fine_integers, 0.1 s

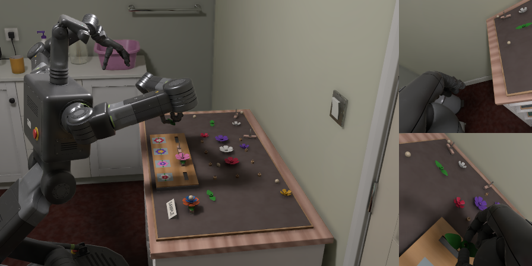R 473 -47 104, 1 1 -100, 98 -18 0, 3, tips 18 33 107, 19 58 108, 6 44 67, -10 41 60, -21 41 54. L 401 338 264, 0 0 -100, -100 0 0, 96, tips 15 12 123, 21 -106 124, 4 -106 125, -13 -107 122, -28 -104 102. Base. Camera -379 -1551 893, 50 75 -43, 84 -54 2
47349,-4700,10446,-24145,-20036,-197,275,1765,3328,10651,1875,5776,10823,630,4429,6716,-1003,4143,5956,-2133,4085,5407,40097,33789,26387,-22206,22199,8,9600,1505,1198,12309,2111,-10565,12424,395,-10618,12530,-1256,-10691,12154,-2816,-10436,10223,0,0,0

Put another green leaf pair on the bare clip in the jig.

46260,-10077,10085,-25415,-18424,-41,18,1778,3777,10450,1869,5282,10621,630,4428,6569,-978,4220,5781,-2136,4085,5302,40079,33819,26392,-22212,22197,8,9600,1503,1197,12309,2112,-10565,12424,394,-10618,12530,-1257,-10691,12154,-2816,-10436,10223,3,-1,1
